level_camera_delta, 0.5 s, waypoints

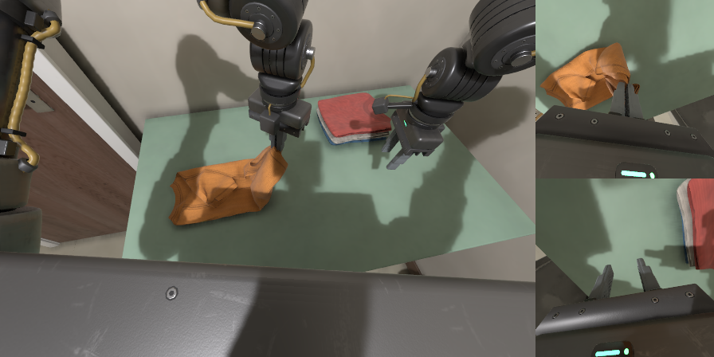R 300 397 301, 0 100 0, 6 0 100, 43. L 23 359 306, 1 100 -1, 86 -2 -51, 4. Base. Camera 529, 0 86 51, 100 0 0

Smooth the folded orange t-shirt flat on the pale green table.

R500500500501500500500 L519519502501504501502 B500500500
